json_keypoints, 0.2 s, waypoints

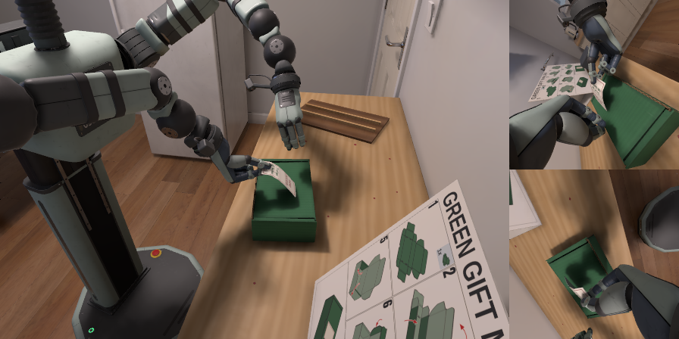R 531 18 1001, 85 50 -17, -17 -6 -98, 0, tips 13 31 105, 14 40 104, 5 38 55, -8 35 49. L 553 118 1007, 24 4 -97, -34 94 -5, 0, tips 12 -36 103, 19 -42 105, 4 -41 105, -10 -43 102. Base. Camera 741 -467 1399, -35 72 -60, 91 41 -4
{"right": {"points": [429.5, -42.6, 1021.5, 532.7, 18.4, 1010.8, 529.4, 17.3, 991.1], "thumb": [12.8, 31.4, 105.0], "index": [14.5, 39.9, 104.5], "middle": [5.3, 37.7, 54.8], "ring": [-8.1, 34.9, 48.9]}, "left": {"points": [524.6, 113.9, 1123.4, 549.6, 127.5, 1006.4, 556.5, 108.7, 1007.4], "thumb": [12.1, -35.8, 103.3], "index": [19.0, -42.1, 105.3], "middle": [3.7, -40.8, 105.4], "ring": [-10.5, -42.6, 102.5]}, "base": [0.0, 0.0, 0.000]}

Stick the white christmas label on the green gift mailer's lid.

{"right": {"points": [429.1, -42.8, 1021.7, 532.4, 18.3, 1011.2, 529.1, 17.1, 991.3], "thumb": [13.6, 38.7, 102.5], "index": [15.2, 33.8, 102.9], "middle": [5.3, 37.7, 54.7], "ring": [-8.0, 34.9, 48.8]}, "left": {"points": [528.7, 108.1, 1122.5, 555.2, 121.4, 1005.8, 562.0, 102.6, 1006.9], "thumb": [12.2, -37.3, 102.5], "index": [18.6, -40.3, 105.1], "middle": [3.7, -40.0, 105.0], "ring": [-10.5, -42.9, 102.5]}, "base": [0.1, -0.1, 0.000]}
